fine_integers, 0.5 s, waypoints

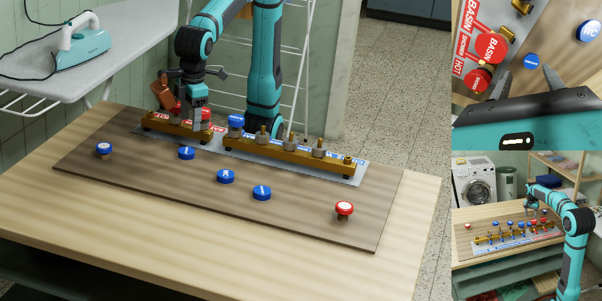R 659 72 113, -1 0 -100, 54 84 -1, 63. Base. Camera 2171 1005 1004, -77 -42 -48, -50 86 6
65946,7213,11310,-8878,-30074,65,6308,0,0,0

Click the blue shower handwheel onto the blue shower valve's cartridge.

67731,7329,7910,-4995,-31026,63,6231,9,34,0
